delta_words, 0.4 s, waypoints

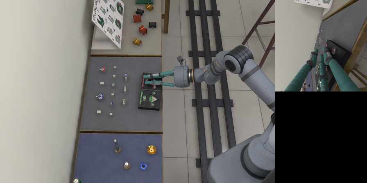R 10 1306 915, -96 26 12, 24 48 84, 21. Base. Camera 1345, -2 84 54, 100 3 0

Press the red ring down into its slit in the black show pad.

R up 18 tipaway 3 ccw 1 tipright 5 close 20 B500500500
